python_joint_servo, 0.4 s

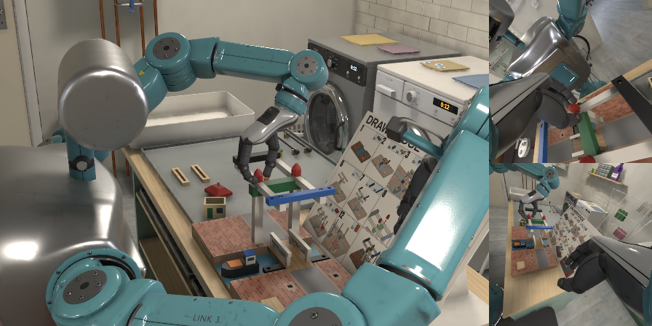R joints 124 56 -69 77 124 -96 -1, 508 -276 292, -27 27 -93, 71 71 0, 32, tips 15 23 124, 21 70 125, 4 70 125. L joints 141 19 -121 71 158 -108 -122, 475 143 186, 0 0 -100, 98 22 0, 22, tips 15 -28 124, 22 -66 126, 4 -65 125. Torso joints 180. Base. Camera 45 -857 673, 34 85 -39, 93 -37 1
right.servo_j([2.171, 0.972, -1.209, 1.337, 2.156, -1.674, -0.021])
right.gripper.move(0.032)
right.move_thumb(0.015, 0.023, 0.124)
right.move_index(0.021, 0.070, 0.125)
right.move_middle(0.004, 0.070, 0.125)
left.servo_j([2.462, 0.335, -2.117, 1.238, 2.765, -1.888, -2.129])
left.gripper.move(0.022)
left.move_thumb(0.015, -0.028, 0.124)
left.move_index(0.022, -0.066, 0.126)
left.move_middle(0.004, -0.065, 0.125)
torso.move(0.180)
base.move(0.000, 0.000, 0.000)

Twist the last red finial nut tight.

right.servo_j([2.169, 0.973, -1.209, 1.338, 2.156, -1.673, -0.022])
right.move_thumb(0.015, 0.024, 0.124)
left.servo_j([2.360, 0.689, -1.823, 1.539, 2.585, -1.467, -1.234])
left.gripper.move(0.023)
